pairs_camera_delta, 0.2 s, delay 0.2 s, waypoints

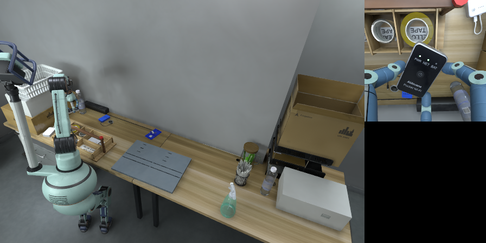R -912 -109 1936, -4 80 61, -53 -53 66, 66, tips 0 -44 147, 33 20 146, -34 22 147. Base. Camera 1329, 4 -80 -60

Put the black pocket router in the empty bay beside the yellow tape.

position x=-50 y=+90 z=-107 rotation rx=-1.9 ry=+24.9 rz=+18.8 grip=-14 thumb thumb_x=+0 thumb_y=+19 thumb_z=-4 index index_x=-3 index_y=-6 index_z=-1 middle middle_x=+13 middle_y=-18 middle_z=-5
